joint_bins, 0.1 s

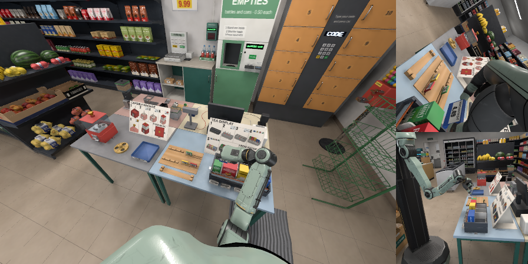R joints -19 19 107 55 -104 -84, 497 330 238, 24 38 -89, -53 82 21, 30, tips 19 23 149, 20 90 150, 8 54 76, -14 52 68. Torso joints 666. Base. Head 51 43. Camera 82 65 896, 46 57 -68, 78 -63 0

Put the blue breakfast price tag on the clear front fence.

139 127 127 132 122 120 32 128 128 128 128 128 128 128 128 128 128 128 128 128 128 128 128 128 128
